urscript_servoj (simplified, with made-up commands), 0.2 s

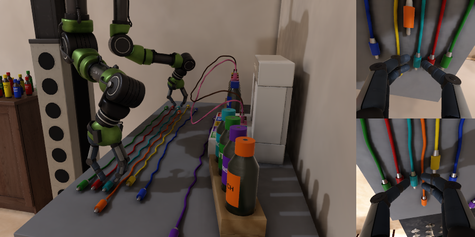R joints 46 -16 97 -27 -104 -40, 214 -432 36, 8 -11 -99, 99 -9 9, 22, tips 0 -20 146, 12 19 147, -12 19 147. L joints 29 -11 93 -24 -108 -34, 292 392 37, 10 9 -99, -99 9 -9, 23, tips 0 20 145, 12 -19 146, -12 -19 146. Torso joints 765. Base. Camera 483 -1061 396, -13 95 -29, 99 13 0
right: servoj([0.8034, -0.2732, 1.6858, -0.4640, -1.8167, -0.6961])
right: rq_move(210)
right: set_thumb([0.000, -0.020, 0.146])
right: set_index([0.012, 0.019, 0.147])
right: set_middle([-0.012, 0.019, 0.147])
left: servoj([0.5069, -0.1988, 1.6241, -0.4169, -1.8792, -0.5910])
left: rq_move(209)
left: set_thumb([0.000, 0.020, 0.145])
left: set_index([0.012, -0.019, 0.146])
left: set_middle([-0.012, -0.019, 0.146])
set_torso([0.765])
set_base([0.000, 0.000, 0.0000])

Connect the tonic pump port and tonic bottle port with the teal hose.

right: servoj([0.7847, -0.2489, 1.6329, -0.4603, -1.8166, -0.6629])
right: rq_move(211)
right: set_thumb([0.000, -0.020, 0.145])
right: set_middle([-0.012, 0.020, 0.147])
left: servoj([0.4891, -0.1760, 1.5699, -0.4207, -1.8668, -0.5731])
left: set_index([0.012, -0.020, 0.146])
left: set_middle([-0.012, -0.020, 0.146])
set_base([0.000, 0.000, -0.0001])
